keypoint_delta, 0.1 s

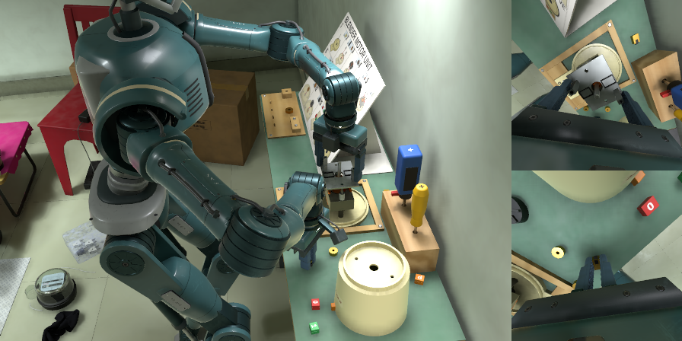R 49 915 805, 0 100 0, -55 0 -83, 13. L 134 803 980, 0 100 0, 77 0 -63, 90. Base. Camera 1734, -4 63 77, 100 7 0

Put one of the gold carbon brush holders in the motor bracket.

R500500500493500489507500511 L502502500489501508504499495 B500500500
